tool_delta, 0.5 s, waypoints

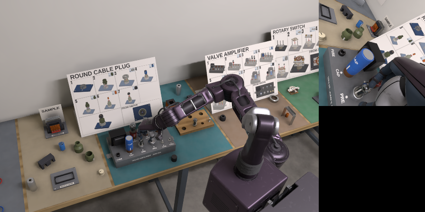R -21 1050 894, -2 100 2, -89 -3 45, 16, tips 13 19 104, 12 59 104, 6 37 62, -8 34 55, -18 33 50. Base. Camera 1162, 3 69 72, 100 -4 0

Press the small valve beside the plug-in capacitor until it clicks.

R500497503503500501501t500501500i501503502m500500500r500500499l501500499 B500500500
